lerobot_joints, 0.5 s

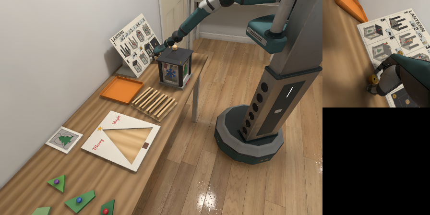R joints -64 83 53 -5 -20, 390 693 820, 28 12 -95, 17 97 17, 24, tips 15 20 124, 15 74 125, 6 43 74. Torso joints 740. Base. Camera -772 846 1567, 67 -7 -74, -21 -97 -9
{"j1.pos": -64.4, "j2.pos": 82.5, "j3.pos": 53.4, "j4.pos": -5.0, "j5.pos": -19.8, "grip.pos": 25, "thumb_x.pos": 14.7, "thumb_y.pos": 19.8, "thumb_z.pos": 124.0, "index_x.pos": 15.4, "index_y.pos": 73.9, "index_z.pos": 125.2, "middle_x.pos": 6.1, "middle_y.pos": 43.5, "middle_z.pos": 74.5, "t1.pos": 740.2, "forward.pos": 0.0, "left.pos": 0.0, "turn_left.pos": 0.0}

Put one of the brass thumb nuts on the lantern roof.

{"j1.pos": -64.4, "j2.pos": 83.0, "j3.pos": 52.9, "j4.pos": -5.0, "j5.pos": -19.8, "grip.pos": 18, "thumb_x.pos": 15.7, "thumb_y.pos": 24.1, "thumb_z.pos": 123.9, "index_x.pos": 15.4, "index_y.pos": 69.9, "index_z.pos": 125.2, "middle_x.pos": 6.1, "middle_y.pos": 43.5, "middle_z.pos": 74.1, "t1.pos": 740.1, "forward.pos": 0.0, "left.pos": 0.0, "turn_left.pos": 0.0}
